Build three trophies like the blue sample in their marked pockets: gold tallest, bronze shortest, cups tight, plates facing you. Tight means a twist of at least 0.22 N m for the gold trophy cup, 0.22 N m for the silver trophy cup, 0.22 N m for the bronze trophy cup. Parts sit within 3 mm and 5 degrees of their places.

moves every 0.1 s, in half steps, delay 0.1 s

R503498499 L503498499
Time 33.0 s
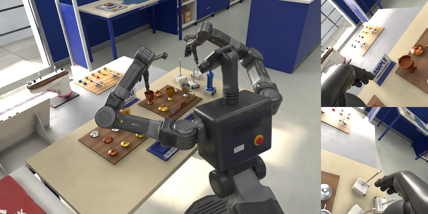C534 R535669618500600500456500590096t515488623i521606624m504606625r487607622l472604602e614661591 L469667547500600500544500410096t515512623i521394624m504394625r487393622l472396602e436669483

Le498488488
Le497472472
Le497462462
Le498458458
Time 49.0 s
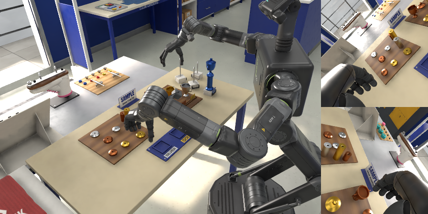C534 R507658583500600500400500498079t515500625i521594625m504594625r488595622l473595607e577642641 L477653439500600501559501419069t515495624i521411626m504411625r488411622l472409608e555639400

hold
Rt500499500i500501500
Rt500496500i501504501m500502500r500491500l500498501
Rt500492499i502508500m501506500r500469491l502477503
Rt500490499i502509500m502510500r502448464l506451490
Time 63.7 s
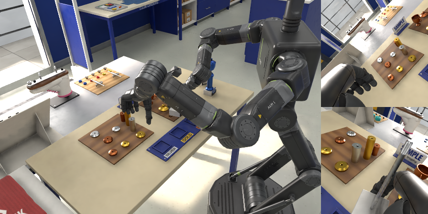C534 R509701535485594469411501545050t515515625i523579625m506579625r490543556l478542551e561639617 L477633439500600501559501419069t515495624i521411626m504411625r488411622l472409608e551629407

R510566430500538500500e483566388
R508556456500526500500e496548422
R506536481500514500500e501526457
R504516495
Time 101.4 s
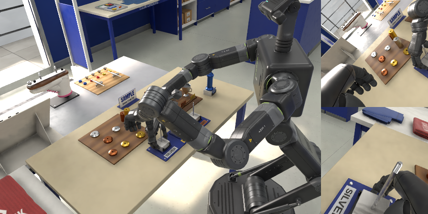C534 R488719497526594478435500424050t514515624i524579625m506579625r490543556l478542551e546660580 L477653439499600501559501419069t515495624i521411626m504411625r488411622l472409608e547654411

Le519470471
Le522466468
Le523464471
Le522464475
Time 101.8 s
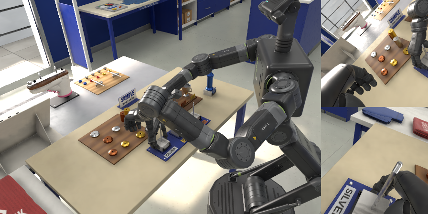C534 R488719497526594478435500424050t514515624i524579625m506579625r490543556l478542551e546660580 L477653439500600500558500419069t515495624i521411626m504411625r488411622l472409608e550649406

Le520466478
Le517466481
Le516462483
Le517468486
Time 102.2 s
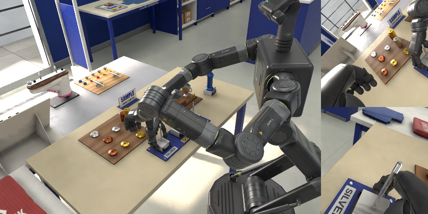C534 R488719497526594478435500424050t514515624i524579625m506579625r490543556l478542551e546660580 L477653439500600500558501419069t515495624i521411626m504411625r488411622l472409608e554641401

Le514468488
Le513468490
Rt505542487m499478492 Le513466490
Le512470492
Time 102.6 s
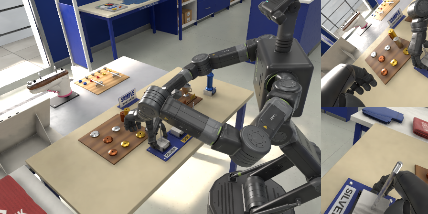C534 R488719497526594478435500424050t514515624i524579625m506579625r490543556l478542551e546660580 L477653439500600501558501419069t515495624i521411626m504411625r488411622l472409608e557634398

Re500498496 Le511470496
Le510470498
Le510470498
Le507472499
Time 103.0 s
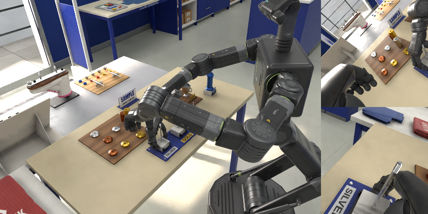C534 R488719497526594478435500424050t515514624i524579625m506579625r490543556l478542551e546660580 L477653439500600501558501419069t515495624i521411626m504411625r488411622l472409608e559628397

Le509470499
hold
hold
Le502494501
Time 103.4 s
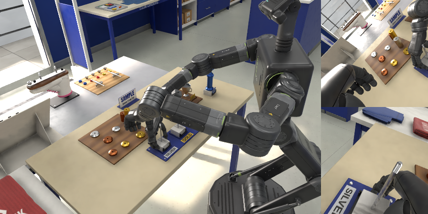C534 R488719497526594478435500424050t515514624i523579625m506579625r490543556l478542551e546660580 L477653439499600501559501419069t515495624i521411626m504411625r488411622l472409608e561622397

hold
hold
Ll500501501
Lt500501500i500499500m500501500
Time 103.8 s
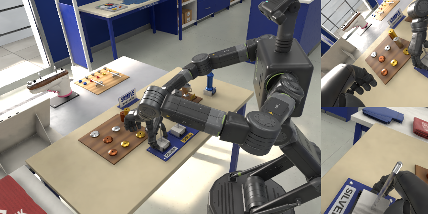C534 R488719497526594478435500424050t515514624i523579625m506579625r490543556l478542551e546660580 L477653439500600501559501419069t515495624i521411626m504411625r488411622l472409608e561621397

Lt500505500i498494500m500516495r500508499l501503501
Lt500511500i496488500m501537478r501532488l503522501
Lt500515499i495486498m502540460r502547463l506545486
Lt500512499i496490498m502527458r502537450l506547462
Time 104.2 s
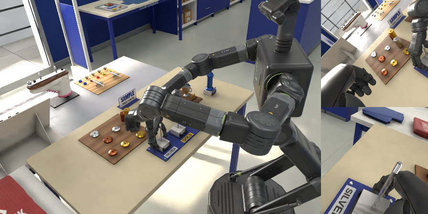C534 R488719497526594478435500424050t515514624i523579625m506579625r490543556l478542551e546660580 L477653439500600501559501419068t515500625i519404626m505430618r488423619l474417611e561621397

Lm501510472r502516460l504527454
Lm500501489l500505466
Lm500500496l499498485
Lt500501500r500500498
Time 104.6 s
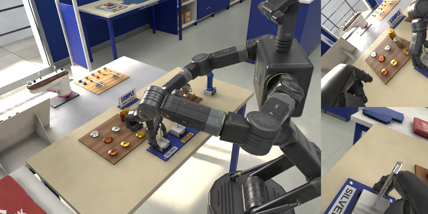C534 R488719497526594478435500424050t515514624i523579625m506579625r490543556l478542551e546660580 L477653439500600501559501419070t515511623i515396624m506456576r490460569l479463565e561621397

Lr500500498l501499498
hold
hold
R502496501
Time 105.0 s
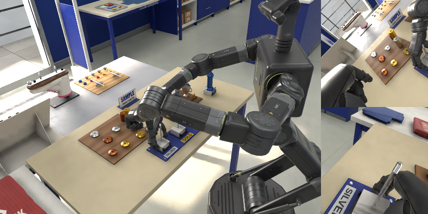C534 R488719497526594478435500424050t515514624i523579625m506579625r490543556l478542551e546660580 L477653439500600501559501419072t515512623i515396624m506456575r490460566l479461560e561621397

hold
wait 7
R504498502t502529494i499486498m500486496 L504472506
Rt500507500i500497500m500496500 L508450517t500497501i500503501
R504496502t500499500i500501500m500501500 L521450553503498499500t500492501i500508501
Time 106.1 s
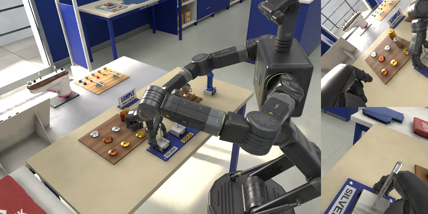C534 R488719497526594478435500424050t515514624i523579625m506579625r490543556l478542551e546660580 L477652439500600501559501419072t515512623i515396624m506456575r490460566l479461560e561621397

R504490502t500499500i500502500m500501500 L535470587505496498500t500489501i500512501
R504470502t500499500i500502500m500502500 L542490609506494496500t500488501i500510500e501490503
R503444503t500499500i500502500m500502500 L546502617507494494500t500488500e498488506
R503416503t500493499i500506500m500507500r500499502l500499501 L547510620509494495500t500488500i500507499e492488509
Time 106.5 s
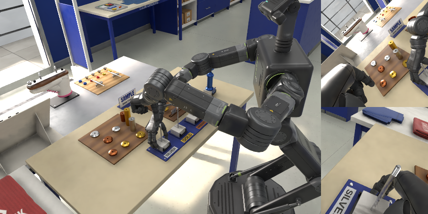C534 R489717497526594478435501424055t515511625i523581626m506581625r490543556l478542551e545658581 L482645454501600504561502421054t515501624i515409626m506456575r490460566l479461560e561618398

R502398505t500491499i500510500m500510500r500497503l500498505 L547512620508494497500t500489500i500510500
R504392517t500494500i500507500m500507500r500498506l500499504 L547514620508494497500t500489500i500511500
R506398533i500502500m501501500r500499504l501498504 L546512617509494495500t500489500i500512500
R510406563501502503500l501499504e507442564 L547512620509494495500t500491500i500512500e471478533
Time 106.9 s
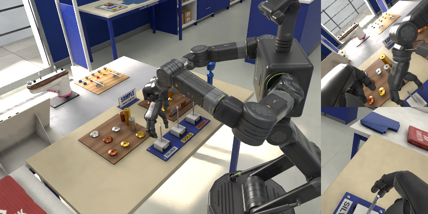C534 R489698498526594478434500424071t515504624i524590626m506590625r490540559l478540554e544648585 L492648479504600509564504424035t515487625i515419626m506456575r490460566l479461560e558616401

R515424591504506506500t500501500r500500502l501499504 L545512619508494497500t500491500i500512500e468472539
R518442614506506507500i500499500r500500502 L547512620508494497500t500491500i500506500e465472546
R521460624507506505500r500500502 L547514620510494498500t500498499i500505499e461474555
R519468628507506505500r500500502 L546512617510494498500t501486496i502517495m500500497r500499498l500500498e462468564
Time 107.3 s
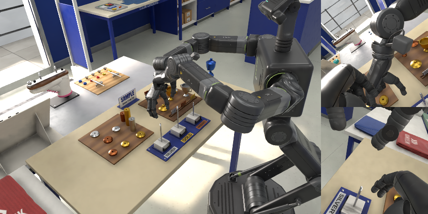C534 R491682515522595479432500427070t515504624i524589626m507589626r490540563l479539559e547637603 L501651504507599514568506427017t515476625i515432626m506456575r490460566l479461560e551610410

R519468628506506507500r500500502l500500501 L547512618508494497500t500500499i500501500m500500499r499500500l500501500
R519468628508504508500r500500502 L547512618508494497500t501490498i501507498m500500499r500500499l500500499
R519468628508504506500 L547512620510494498500t499505502i498492502m500500502r500500501l500500501
R520468626507506505500e563484572 L546512617510494498500t500499501i500501500m500500501e465474596
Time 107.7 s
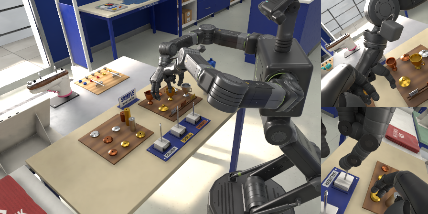C534 R494676541516597483429499430069t515505624i523589626m507588626r490540565l479539560e558634623 L510654528508598520571508430007t515469623i516439624m506456573r490460565l479461559e543604425

R519468628507506505500e567484568 L546514617509494495500t499505502i499494502e470474605
R519468628507506505500e569488562 L546512617508494497500
R520468626508506506500e568494555 L547514618510492498500
R521468624508506506500e566496548 L546512616510492498500
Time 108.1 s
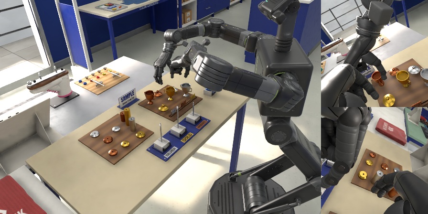C534 R498670568511598487426499433069t515505624i523589626m507588626r490540566l479539560e572631637 L520657553510596526574510433010t515471624i516436625m506456574r490460566l479461560e536599446

R521466624508506506500e561492539 L545514613510494498500
R519466623507506505500 L544518610510494498500
R517470623508506506500 L542534605510494498500
R517472623509506504500 L534558584507494499500
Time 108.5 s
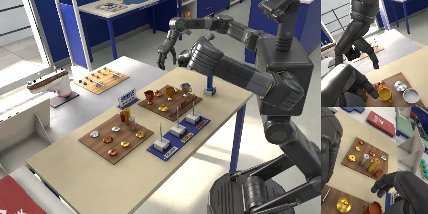C534 R502663595506599491423499436069t515505624i523589626m507588626r490540566l479539560e586630646 L529660578510594532577513437012t515472625i515435626m506456574r490460566l479461560e534599470

R517466623508504506500 L524572560506496501500e482586566
R518466621508504506500e541492515 L513586532504498500500e472620536
R518468616508506506500 L506596511e470646515
R515470593507506503500 L502596501e480646502
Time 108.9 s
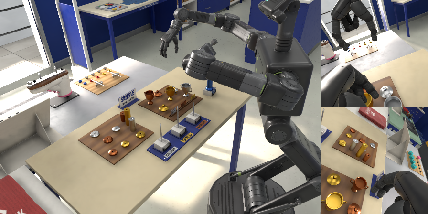C534 R505658622502600497421499439069t515505624i523589626m507588626r490540566l479539560e595630650 L535675593510593535579514440012t515472625i515435626m506456574r490460566l479461560e530616484

R512480568506504502500 L502600496e493652497
R507488534 L501596498e507646494
R506496511 L502598496e518638494
R503498499 L503582497e524612495
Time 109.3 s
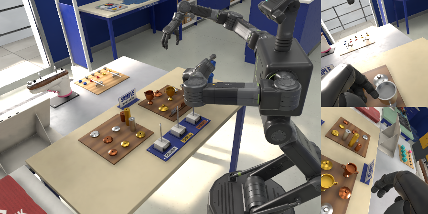C534 R507654637499600500419499441069t515505624i523589626m507588626r490540566l479539560e599628651 L534696593511593536579514440012t515472625i515435626m506456574r490460566l479461560e528646484

L502562496e523582497
L502534496e513544499
Le506516502
hold
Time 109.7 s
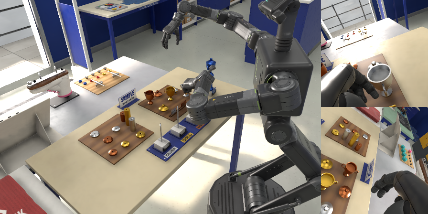C534 R508654637500600500419500441069t515505624i523589626m507588626r490540566l479539560e599628651 L535709593510593536579514440012t515472625i515435626m506456574r490460566l479461560e532664482

hold
hold
hold
R502498494
R501498492 L502496496
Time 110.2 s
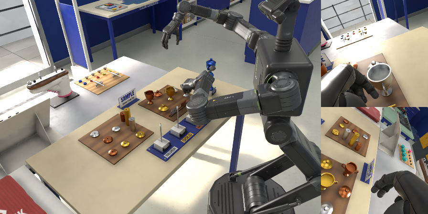C534 R507654637500600500419500441069t515505624i523589626m507588626r490540566l479539560e599628651 L535710593510593536579515440012t515472625i515435626m506456574r490460566l479461560e532664482

hold
hold
hold
L493512495500502500500t500495500i500504500
L487526494500504500500t500494499i500505499
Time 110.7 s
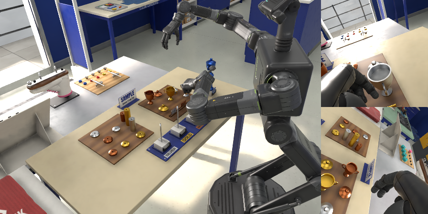C534 R507654637500600500419500441069t515505624i523589626m507588626r490540566l479539560e599628651 L535709593510593536579515440012t515472625i515435626m506456574r490460566l479461560e532664482

L489534495500504500500t500496500i500503500
L497530497t500497499i500503499
L502522496t501494498i501506498m500500497r500500498l500500498
L501510498t500496500i500504500m499500500r500500501l500501500
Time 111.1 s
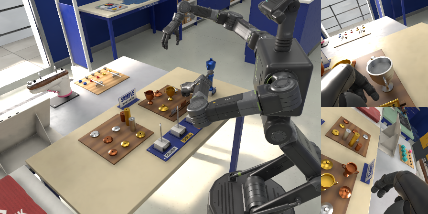C534 R507654637500600500419500441069t515505624i523589626m507588626r490540566l479539560e599628651 L533716592511593536577514438005t515467624i515439625m506456574r490460566l479461560e533667481

Lm500500501r500500501
L503498499i500501501r500500501l500500501
Lt500497500i501504500
Lt500496500i501504500
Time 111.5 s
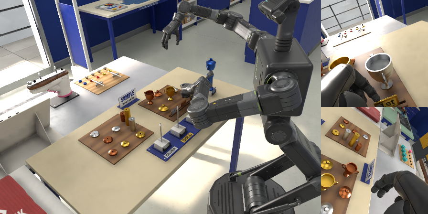C534 R507654637500600500419500441069t515505624i523589626m507588626r490540566l479539560e599628651 L532717592511593536577514438000t515463624i516443625m506456574r490460566l478461560e533668481

Lt500496500i500504500
Lt500500499
Lt500496498i500505498m500500499r500500499l501500499
Lt500494498i501507497m500500497r500500497l501500497
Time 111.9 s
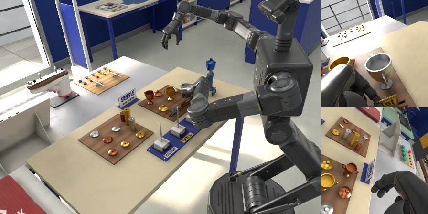C534 R507654637500600500419500441069t515505624i523589626m507588626r490540566l479539560e599628651 L533717592511593536577514438000t515461625i516446626m506456574r490460566l478461560e533668481

L501494498t501493498i501505498
L502478496t501493498i501505498m500500497r500500497l501500497
L502458496m500500497r500500497l500500498e489472504
L501436498m500500497r500500497l500500498
